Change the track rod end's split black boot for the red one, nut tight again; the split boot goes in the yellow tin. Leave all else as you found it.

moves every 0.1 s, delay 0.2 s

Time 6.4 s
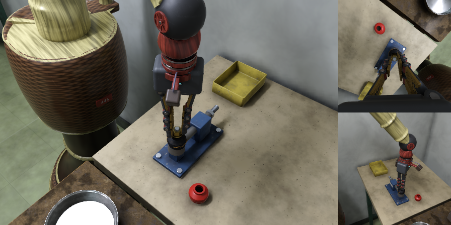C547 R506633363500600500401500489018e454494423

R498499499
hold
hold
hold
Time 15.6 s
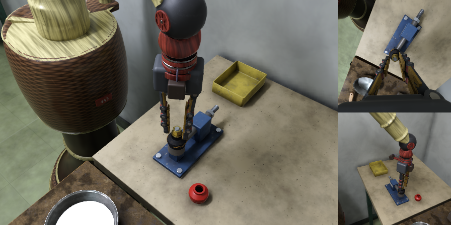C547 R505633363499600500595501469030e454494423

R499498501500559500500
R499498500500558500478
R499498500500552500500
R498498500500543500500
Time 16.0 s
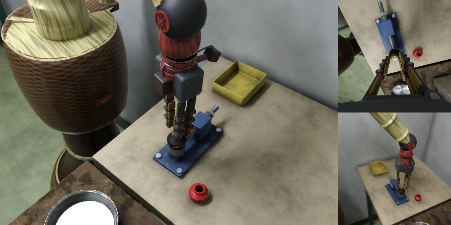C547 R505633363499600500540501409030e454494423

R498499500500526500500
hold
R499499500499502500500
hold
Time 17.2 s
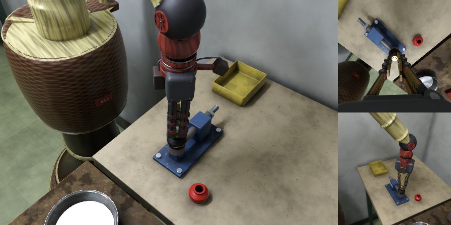C547 R505633363500600500531500405018e454494423

R499498502501441500500
R498498502501441500500
R498498502501441500500
R498498502501441500500
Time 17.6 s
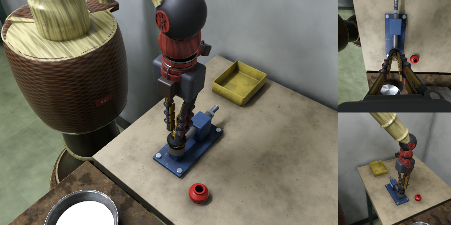C547 R506633363499600500591500459018e454494423

R497498503501441500500
R497498503501441500500
R496498502501441500500
R496498502501441500500
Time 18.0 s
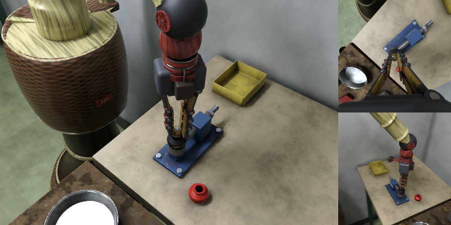C547 R506633363500600499592500540018e453494424

R496498502500441501500
R495498502500441501500
R495498501500441501500
R495498501500441501500
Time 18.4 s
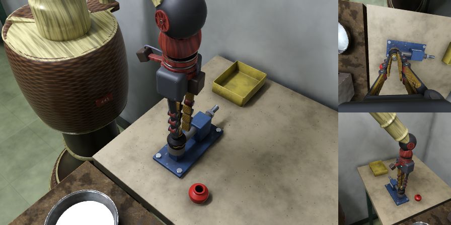C547 R506633363501600499532501595018e453494424

R495498500500440501500
R495498500500440501500
R495498500500441501500
R495498499500441501500
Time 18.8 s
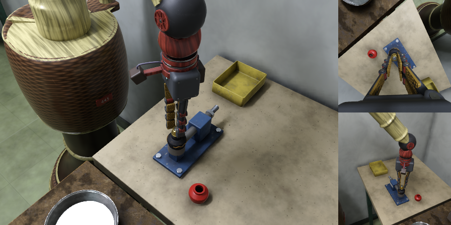C547 R506633363501600500450501587018e453494424

R496498499499441501500
R496498499499441500500
R496498498499442500512
R497498498500447500500
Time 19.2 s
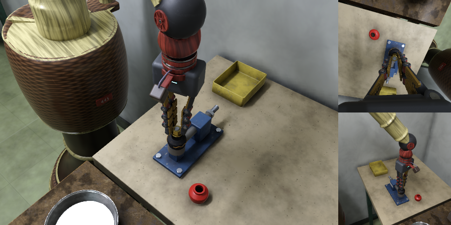C547 R506633364501600500402501522018e453494424

R497498498499455500500
R497498499499473500500
R498499501
R499499501500498500500
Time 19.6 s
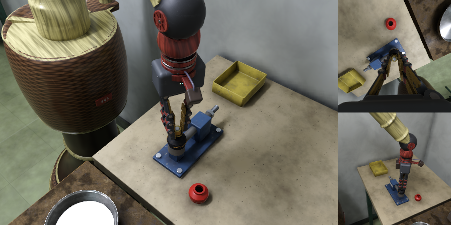C547 R505633363501600500411501454028e453494423

hold
hold
hold
R499498500500523500500
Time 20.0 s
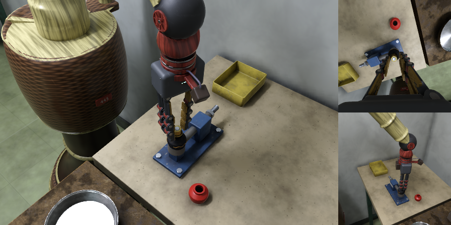C547 R505633363500600500413500450030e453494423

R499498501500546500500
R499498501500558500500
R498499500500559500500
R498499500500559500500
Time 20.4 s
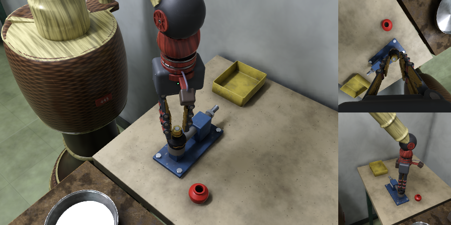C547 R505633363500600500400500499030e453494424

R499498500500558500500
R499498500500558500500
R499498500500558500500
R498499500500559500500
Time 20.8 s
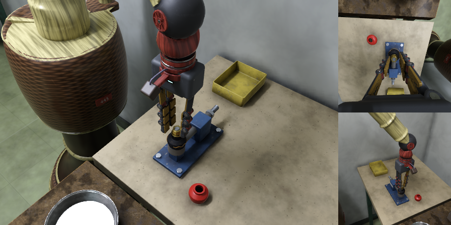C547 R505633363500600500432500573030e453494424

R499498500500559500500
R499498500500558500500
R499498500500558500500
R498499501500558500500
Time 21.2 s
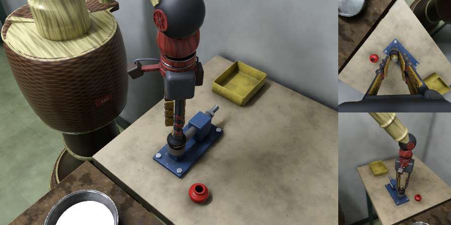C547 R505633363500600499508501600030e453494424

R498499501500559500500
R499498500500559500500
R499498500500558500500
R499498500500558500500
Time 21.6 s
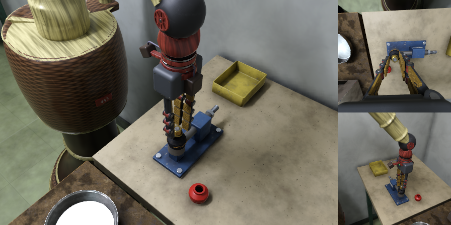C547 R505633363500600499579501561030e453494424

R498499501500558500500
R498498500500559500500
R498499500500559500500
R499498500500558500500
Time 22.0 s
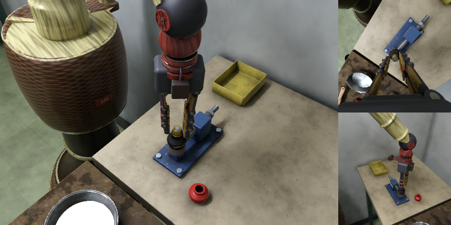C547 R505633363499600500599501484030e454494424

R499499501500558500500
R499498501500558499500
R498499501500559500500
R498498500500559500500
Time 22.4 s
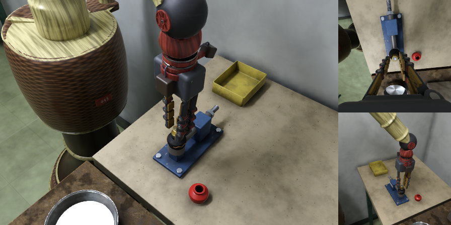C547 R506633363500600500555501417030e454494424

R499498500500558500500
R499498500499558500500
R498499500500556500478
R498499500500543500500
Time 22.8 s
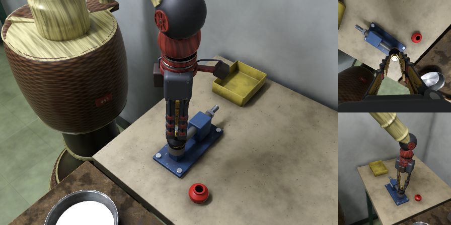C547 R505633363500600500476500403030e453494424

R499498500500528500500
R499498500500513500500
R499498501500505500500
hold
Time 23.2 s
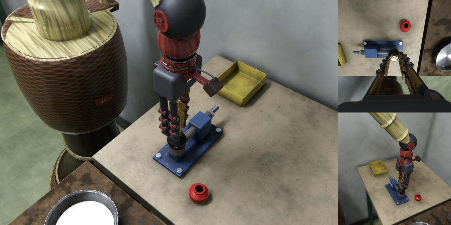C547 R506633363500600501436500423023e453494423

hold
hold
hold
R497498499500477500500
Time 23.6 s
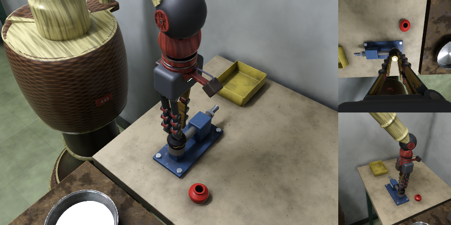C547 R506633363500600501435501424019e453494424

R497498499500454500500
R497498500500442500500
R498498500499440500500
R498498500500440500500
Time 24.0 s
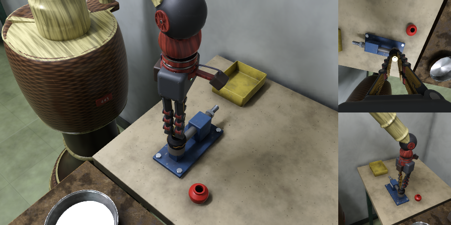C547 R506633363500600501480501402018e453494423

R498498500500441499500
R498498500500441499500
R498498500500441500500
R499498500500441500500
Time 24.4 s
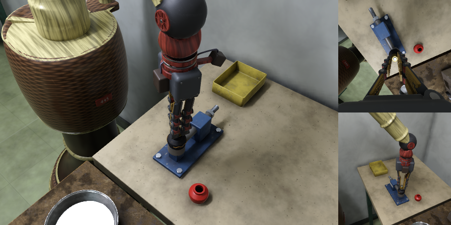C547 R506633363500600500559500419018e453494424

R499498501500441500500
R499498501500442500500
R499498501500442500500
R499498501500442500500
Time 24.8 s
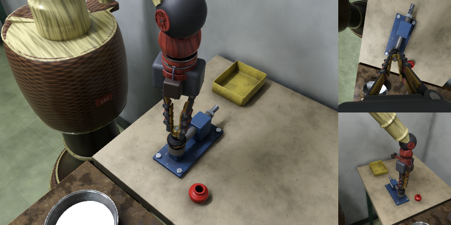C547 R506633363500600500599500489018e453494424

R499498502500441500500
R498498502501441500500
R498498502501442500500
R498498502501442500500
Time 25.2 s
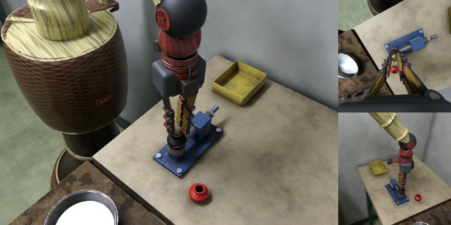C547 R506633363500600499575501566018e453494424

R498498502500442500500
R498498502500441500500
R498498502500441500500
R497498502500442500500
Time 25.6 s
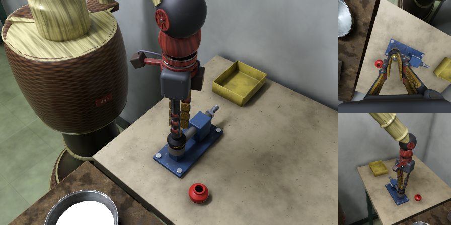C547 R506633363500600499503501600018e453494424

R497498502500442500500
R497498502500442500500
R497498502500441501500
R497498501500441501500
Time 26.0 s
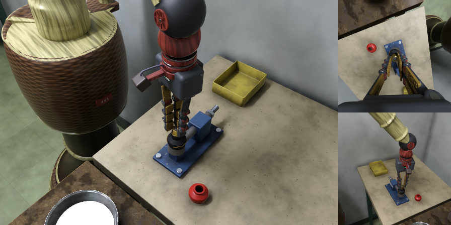C547 R506633363501600500429501570018e453494424

R497498501500442500500
R497498501500442500500
R497498501500444500512
R497498501500457500500
